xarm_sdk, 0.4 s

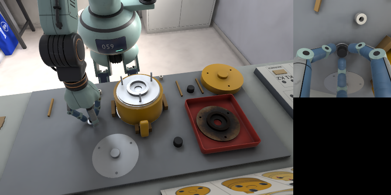R 505 -79 37, 1 0 -100, 7 100 0, 28, tips 0 -22 147, 19 11 147, -20 11 147. Base. Camera 881 52 518, -66 9 -74, 16 99 -2
arm.set_servo_cartesian([505.0, -78.7, 36.9, -179.7, 0.4, 176.0])
arm.set_gripper_position(167)
arm.move_thumb(0.0, -21.9, 147.0)
arm.move_index(18.8, 10.8, 146.7)
arm.move_middle(-19.5, 10.7, 146.9)
base.move(0.0, 0.0, 0.0)

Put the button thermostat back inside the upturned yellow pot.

arm.set_servo_cartesian([505.0, -78.8, 37.0, -179.7, 0.4, 176.0])
arm.set_gripper_position(89)
arm.move_thumb(0.0, -14.6, 147.1)
arm.move_index(13.8, 7.8, 146.7)
arm.move_middle(-13.7, 7.3, 147.0)
base.move(-0.1, 0.1, 0.0)
